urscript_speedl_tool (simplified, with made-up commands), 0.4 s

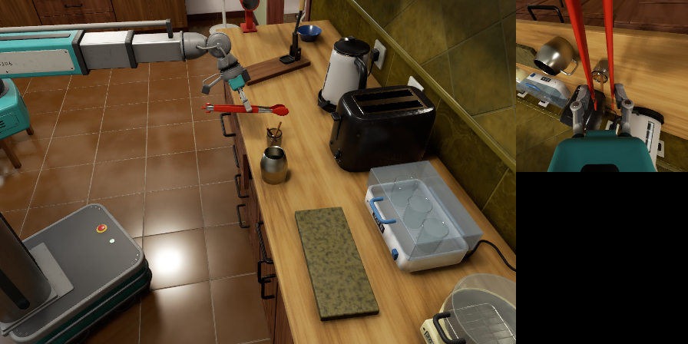R -34 654 966, 40 87 -29, -14 38 92, 35. Camera 785, 0 69 72, 100 0 0

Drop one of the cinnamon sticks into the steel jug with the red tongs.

speedl(in_tool([0.009, -0.023, 0.033, -0.07, 0.41, -0.13]), a=5)
rq_move(132)
